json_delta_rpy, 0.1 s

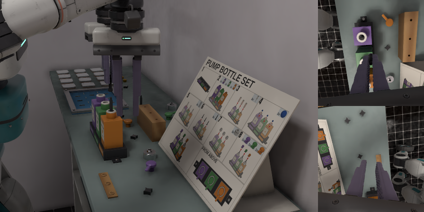R 390 -320 229, 0 0 -100, -99 14 0, 21. L 378 50 193, 0 1 -100, 98 22 0, 8. Base. Camera 307 -1092 509, 18 93 -33, 98 -18 2

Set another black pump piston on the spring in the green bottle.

{"left": {"position": {"x": -5.0, "y": -8.5, "z": -0.9}, "grip": 0.00}}
